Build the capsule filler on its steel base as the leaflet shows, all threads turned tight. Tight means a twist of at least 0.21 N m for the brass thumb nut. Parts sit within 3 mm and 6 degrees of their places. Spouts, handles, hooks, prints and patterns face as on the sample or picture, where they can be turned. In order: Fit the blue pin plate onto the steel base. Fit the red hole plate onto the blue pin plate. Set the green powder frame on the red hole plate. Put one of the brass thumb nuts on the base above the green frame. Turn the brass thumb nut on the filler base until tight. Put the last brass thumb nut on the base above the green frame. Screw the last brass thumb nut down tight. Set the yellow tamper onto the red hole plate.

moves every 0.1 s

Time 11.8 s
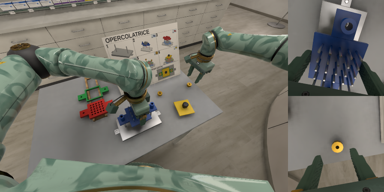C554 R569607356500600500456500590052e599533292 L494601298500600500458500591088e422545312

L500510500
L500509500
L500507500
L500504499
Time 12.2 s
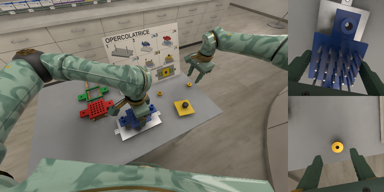C554 R569607356500600500456500590052e599533292 L494605298500600500458500591088e422548312

L499501497
L499501498
L500501500
hold
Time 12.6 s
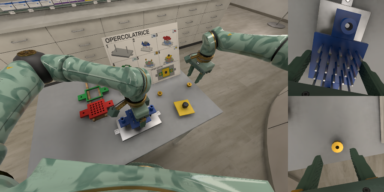C554 R569607356500600500456500590052e599533292 L493606298500600500458500591088e422549311

hold
hold
L500504499
L500510499
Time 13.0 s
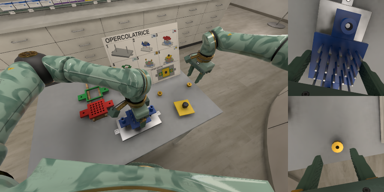C554 R569607356500600500456500590052e599533292 L493607298500600500458500591088e422549311

L500515500
L500520500500500500500e499519496
L500520500e500519496
L500517500e500515496
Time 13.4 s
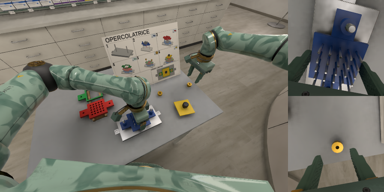C554 R569607356500600500456500590052e599533292 L494615298500600500458500591088e422556310

L500512499
L500508499
L500504500
L500502500
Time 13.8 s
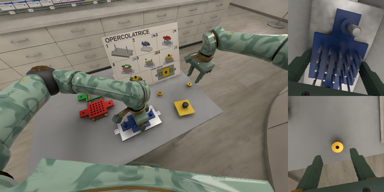C554 R569607356500600500456500590052e599533292 L494619298501600500458501591088e422559309

hold
hold
hold
L500499500500500500500
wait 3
L500500499500500500513
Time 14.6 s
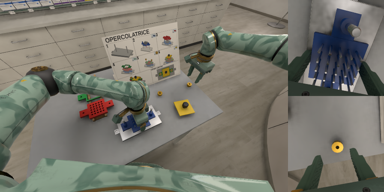C554 R569607356500600500456500590052e599533292 L494619298501600500458501591088e421560308

hold
hold
L500499500
L500497500
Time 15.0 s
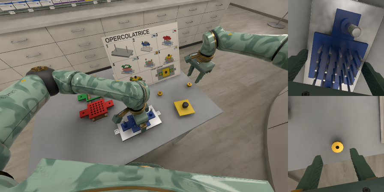C554 R569607356500600500456500590052e599533292 L494619298501600500458501591101e421560308

L500490499500500501500
L500480499
L500467499
L497457500
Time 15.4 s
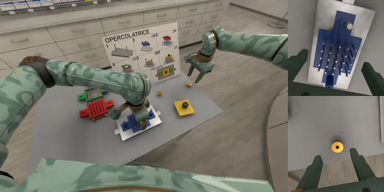C554 R569607356500600500456500590052e599533292 L493608298500600500458500591101e422552311

L491453502e492464504
L482458505e481469499
L467472510e466480491
L456485514e454491483
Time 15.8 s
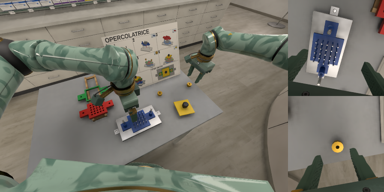C554 R569607356500600500456500590052e599533292 L483593301501600500458500591101e413539310

L451496515e451501477
L450504514e453507473
L451510514
L451513514
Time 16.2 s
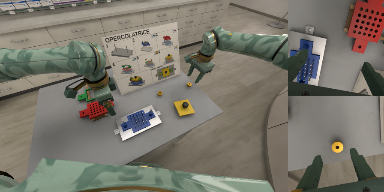C554 R569607356500600500456500590052e599533292 L462595308501600500458501591101e392542298

L452515514500500501500
L456516513
L463514511
L471512509
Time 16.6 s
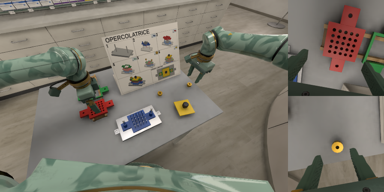C554 R569607356500600500456500590052e599533292 L444601314501600500459500591101e378545285

L480508506
L488505503
L495502501
hold
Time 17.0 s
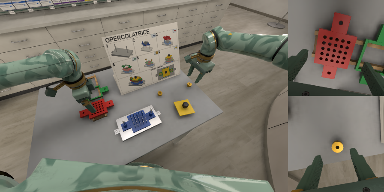C554 R569607356500600500456500590052e599533292 L439604316500600500458500591101e375546281

hold
L501505499
L501512498
L502520498
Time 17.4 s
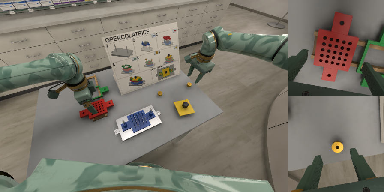C554 R569607356500600500456500590052e599533292 L440607315500600500458500591101e376547281

L502525499
L501524499500499500500
L501519499
L500514499
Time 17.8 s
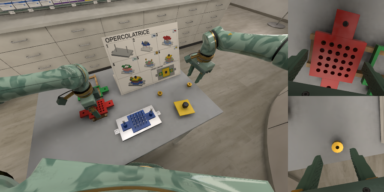C554 R569607356500600500456500590052e599533292 L441617315500600500458500591101e377552281

L500509499
L500505499
hold
hold
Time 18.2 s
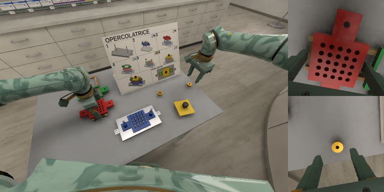C554 R569607356500600500456500590052e599533292 L440619315500600500458500591101e377553281

L500499500500500500476
hold
hold
hold
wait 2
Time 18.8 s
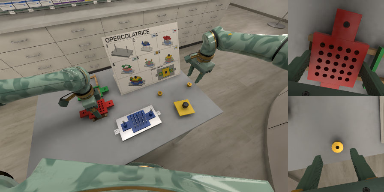C554 R569607356500600500456500590052e599533292 L440619315500600500458500591088e377553281

L500491500
L501481499
L505468498
L511458496
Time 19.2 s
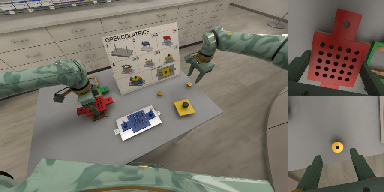C554 R569607356500600500456500590052e599533292 L441611315500600500458500591088e377549282

L523457493
L535463489
L545475486
L549487485
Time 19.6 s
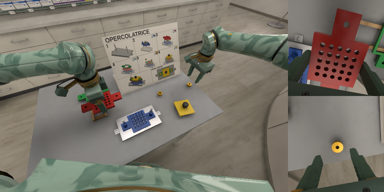C554 R569607356500600500456500590052e599533292 L458596309499600500458500591088e385543292

L551493484
L552496483
L552497483e549499529
L551498484
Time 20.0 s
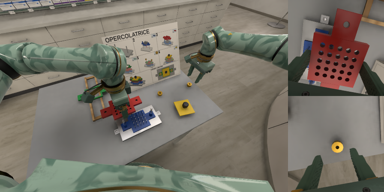C554 R569607356500600500456500590052e599533292 L477594303499600499458500591088e405540307

L545500486
L536502488501500499500
L522507493
L509510497
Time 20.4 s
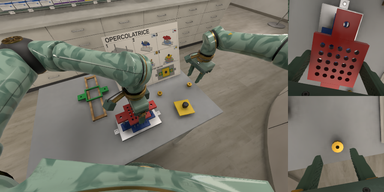C554 R569607356500600500456500590052e599533292 L493596298499600500458500591088e422540312

L502507499
hold
hold
L500499499
L500500499
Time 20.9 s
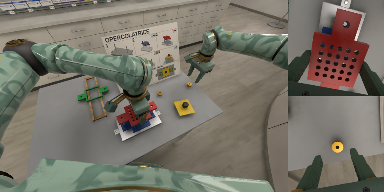C554 R569607356500600500456500590052e599533292 L493597298500600500458500591088e422542312

L500505500
L500511500
L500512500
L500511500e500512498
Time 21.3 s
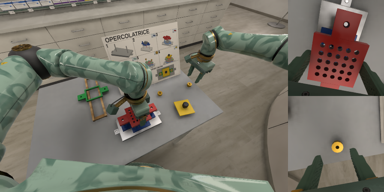C554 R569607356500600500456500590052e599533292 L493602298500600500458500591088e422545312

L500510500e500511498
L500508501e500508498
L499504499e500504499
L499502497e501503499
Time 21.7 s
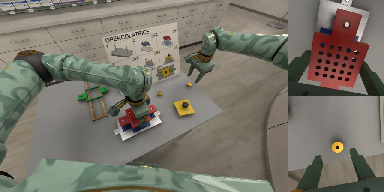C554 R569607356500600500456500590052e599533292 L493605298500600500458500591088e422548312

hold
L500501500499500500500
L500500500
hold
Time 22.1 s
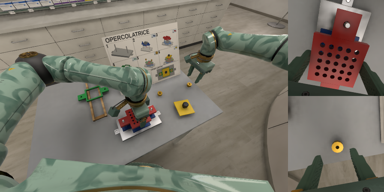C554 R569607356500600500456500590052e599533292 L493606298500600499458501591088e422550311

hold
L500504500
L500508500
L500508499
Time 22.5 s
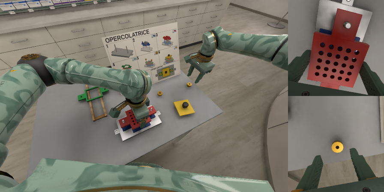C554 R569607356500600500456500590052e599533292 L493608298500600499458501591088e422551311

L500506499
L500504499
L500502500
hold
hold
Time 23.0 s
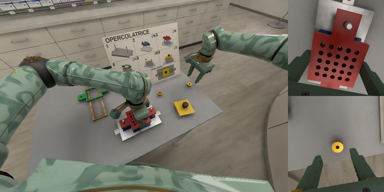C554 R569607356500600500456500590052e599533292 L494610298500600499458501591088e422553311

L499501500500499501512
hold
hold
hold
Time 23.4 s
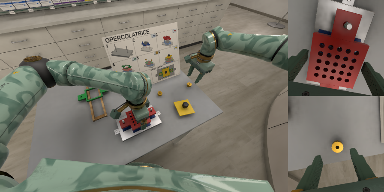C554 R569607356500600500456500590052e599533292 L493610298499600499457500590100e422553311

L500495499
L500488499
L499478500
L495467503
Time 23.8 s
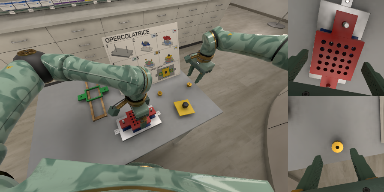C554 R569607356500600500456500590052e599533292 L493603298499600499457500590100e422548312

L485466509
L472476517500501500500e469487492
L462489523
L458500525
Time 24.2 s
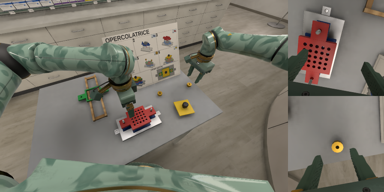C554 R569607356500600500456500590052e599533292 L482595305499600499458500591100e410541309

L458506526500500500500
L458507526
L458507526
L457507526
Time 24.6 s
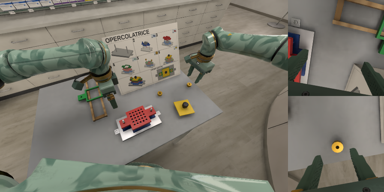C554 R569607356500600500456500590052e599533292 L462598319500600499458501591100e394544299

L457507526
L458507526
L459506525
L459506525500501500500
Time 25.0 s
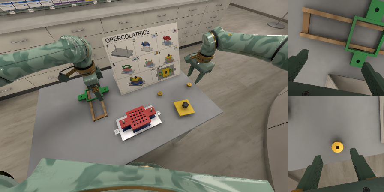C554 R569607356500600500456500590052e599533292 L443601331500600499458501591100e384546291

L462506523
L468505520
L476503515
L484502510
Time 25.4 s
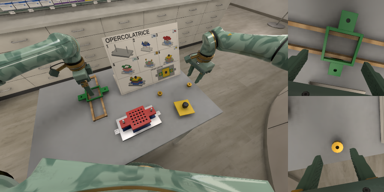C554 R569607356500600500456500590052e599533292 L431603339500600499459501591100e380547287

L491501505
hold
L499500500
hold
hold
